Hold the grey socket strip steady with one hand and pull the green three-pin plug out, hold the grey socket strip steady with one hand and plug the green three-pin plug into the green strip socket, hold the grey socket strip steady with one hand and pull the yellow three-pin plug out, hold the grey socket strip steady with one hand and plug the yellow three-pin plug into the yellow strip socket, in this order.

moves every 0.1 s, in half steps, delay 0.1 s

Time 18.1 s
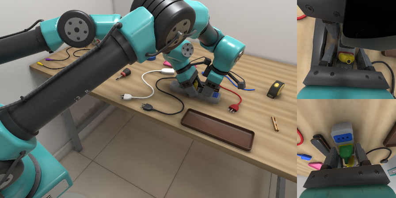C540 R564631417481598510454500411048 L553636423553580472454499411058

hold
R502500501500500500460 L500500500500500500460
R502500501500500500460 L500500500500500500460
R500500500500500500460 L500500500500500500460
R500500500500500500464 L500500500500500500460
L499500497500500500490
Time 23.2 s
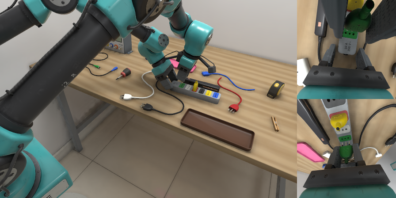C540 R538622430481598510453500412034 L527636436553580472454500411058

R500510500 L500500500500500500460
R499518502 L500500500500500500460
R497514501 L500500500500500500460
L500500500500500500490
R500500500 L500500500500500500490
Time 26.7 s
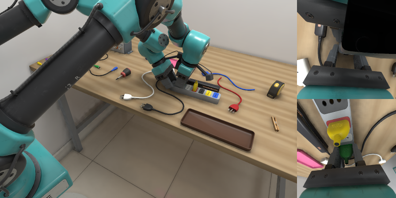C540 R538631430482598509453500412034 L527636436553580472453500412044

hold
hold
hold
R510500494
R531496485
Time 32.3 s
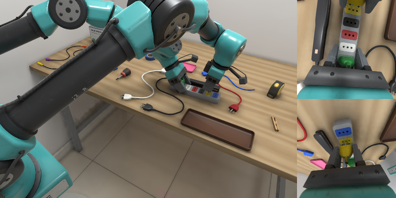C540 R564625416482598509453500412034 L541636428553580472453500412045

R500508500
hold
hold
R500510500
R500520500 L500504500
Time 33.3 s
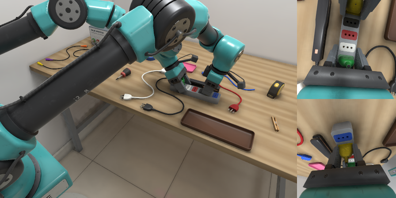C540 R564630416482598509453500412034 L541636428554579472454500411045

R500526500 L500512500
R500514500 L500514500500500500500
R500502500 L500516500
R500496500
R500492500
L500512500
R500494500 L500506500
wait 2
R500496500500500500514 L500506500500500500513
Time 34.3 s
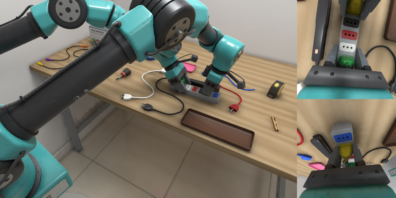C540 R564630416483598509453500412034 L541636428554579471454500411045

hold
hold
hold
R500492500 L500490500
R500476500 L500474500
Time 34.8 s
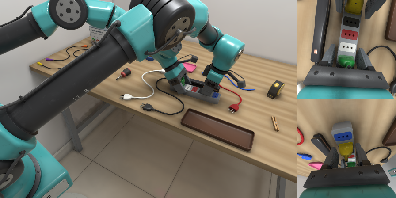C540 R564630416483598509453500412048 L541637428554579471454500411058

R501454498 L498452499
R504436497 L495434502
R513424493 L487424507
R525426488 L477426513
R535436483 L467434518
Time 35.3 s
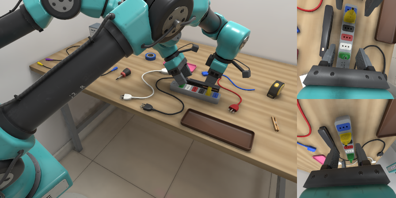C540 R565616415483598509453500412048 L540623429554579471454500411058

R541450479 L461448522
R544460478 L458460523
R540470481 L462468520
R527480488 L472478514
R513492493 L487490507
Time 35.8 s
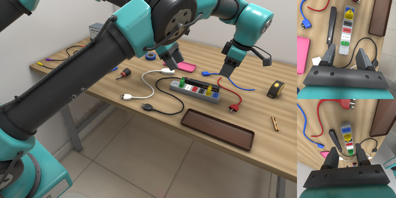C540 R575602410483598509453500412048 L530609434554579472454500411058

hold
hold
hold
hold
hold
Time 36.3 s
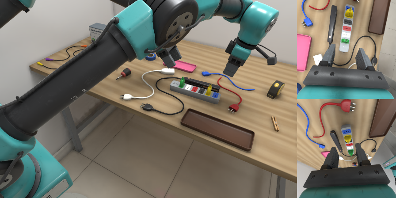C540 R577601409483598509453500412048 L528608435554579471454500411058

hold
hold
hold
hold
hold
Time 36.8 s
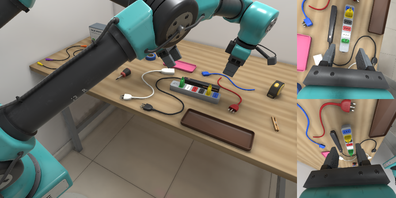C540 R577601409483598509453500412048 L528608435554579471454500411058

done
